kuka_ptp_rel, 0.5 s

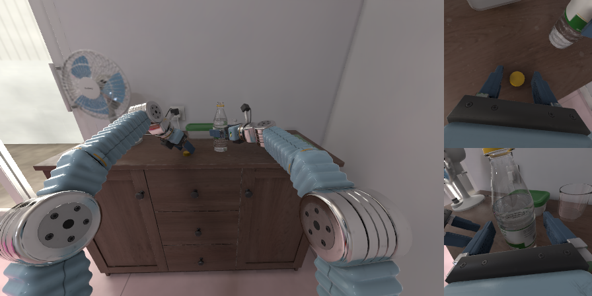R joints -43 30 -41 69 73 36 103, 706 -15 895, 75 64 -18, 65 -76 0, 94. L joints -13 26 3 54 -6 67 156, 659 137 831, 54 -36 -76, -55 -84 0, 56. Torso joints 161. Camera 66 -2 1099, 91 -2 -41, -2 -100 0

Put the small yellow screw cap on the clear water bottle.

R: PTP_REL {A1 1.49, A2 3.74, A3 0.26, A4 -4.95, A5 -0.17, A6 0.75, A7 2.68}
R: GRIP(86.0)
L: PTP_REL {A1 0.10, A2 0.25, A3 -0.09, A4 1.25, A5 0.08, A6 -1.49, A7 -0.04}
L: GRIP(46.0)
